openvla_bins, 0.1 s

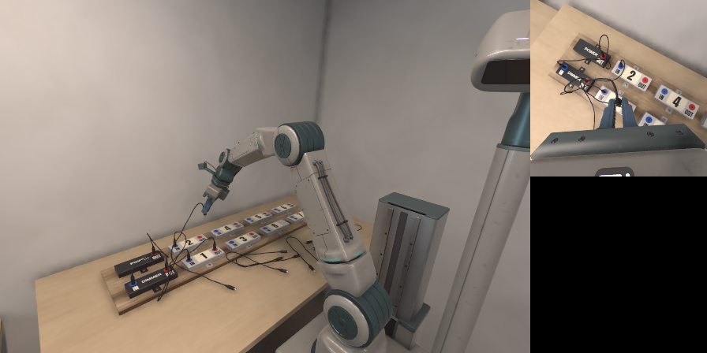R -225 125 958, -48 81 34, 19 -29 94, 11. Base. Camera 646, 4 -95 -30

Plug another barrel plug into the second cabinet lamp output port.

122 132 144 128 121 127 1 128 128 128
